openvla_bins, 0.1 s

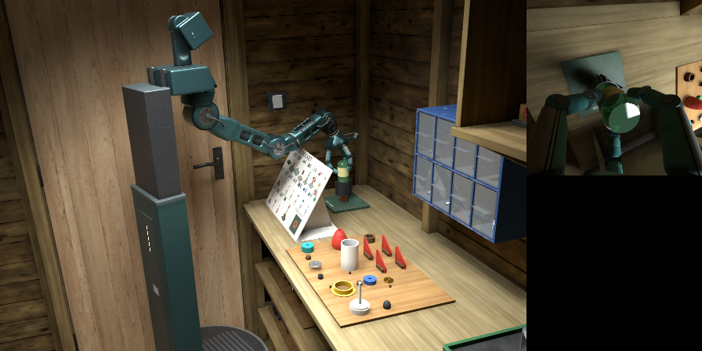R 347 -30 2085, 27 96 2, -45 15 -88, 45, tips 0 -28 152, 26 15 152, -29 17 152. Base. Camera 1627, -5 -95 -32

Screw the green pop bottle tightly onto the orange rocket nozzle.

128 128 128 130 152 137 52 128 128 128 128 128 128 128 128 128 128 128 128
